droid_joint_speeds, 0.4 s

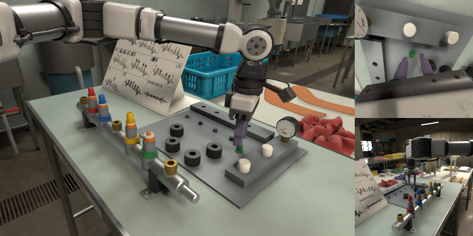R joints -32 92 97 96 88 83 13, 749 -141 50, -1 1 -100, -98 -22 1, 32. Torso joints 680. Base. Camera 262 -335 351, 70 56 -45, 63 -78 1

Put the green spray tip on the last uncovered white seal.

[0.03, -0.04, 0.04, -0.06, 0.03, -0.03, 0.02, 0.71, 0.000, 0.000, 0.000, 0.000]
